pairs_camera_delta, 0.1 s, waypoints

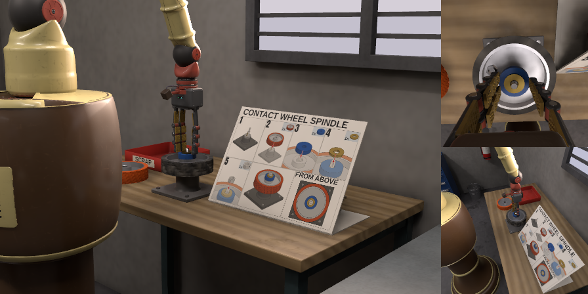R -101 -2 1794, -1 98 20, 73 14 -67, 48. Base. Camera 512, 0 -98 -21

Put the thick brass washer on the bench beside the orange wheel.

position x=+0 y=+0 z=+0 rotation rx=+0.0 ry=-0.1 rz=+0.0 grip=-19 | base forward=+0 left=-1 turn_left=+0.0
